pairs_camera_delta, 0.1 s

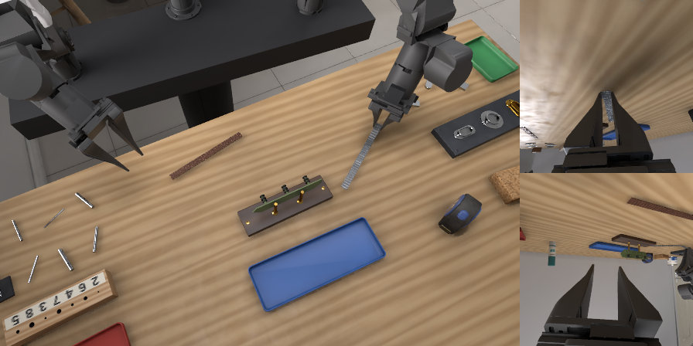R -229 -25 622, 71 64 30, 58 -77 27, 34. L 263 -109 769, -25 76 61, 85 47 -24, 14. Camera 670, -1 -44 -90

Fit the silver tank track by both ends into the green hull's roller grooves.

R: position x=+57 y=-16 z=+3 rotation rx=+0.8 ry=-7.2 rz=-7.4 grip=+1 | L: position x=+8 y=-5 z=+4 rotation rx=+0.7 ry=+1.9 rz=+3.8 grip=-2
